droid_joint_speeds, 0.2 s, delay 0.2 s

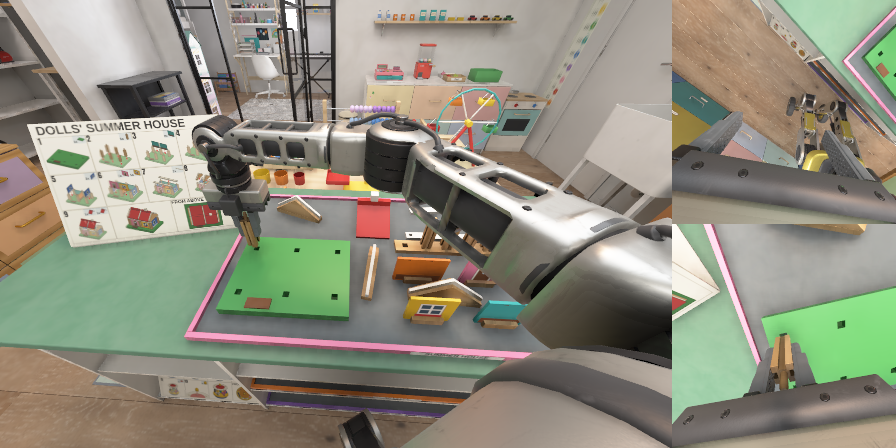R joints 88 6 -90 59 -92 89 -99, 536 -16 90, -1 1 -100, -47 -88 0, 21. L joints 20 114 17 126 -48 104 -139, 242 323 318, 0 0 -100, 0 -100 0, 110. Torso joints 364. Base. Head -25 42. Camera 116 -35 444, 67 -32 -67, -42 -91 0

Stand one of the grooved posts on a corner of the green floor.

[-0.05, -0.01, -0.02, -0.03, -0.02, -0.05, -0.01, 1.00, 0.00, 0.00, 0.00, 0.00, 0.00, 0.00, 0.00, 0.00, 0.000, 0.000, 0.000, 0.00, 0.00, 0.00]
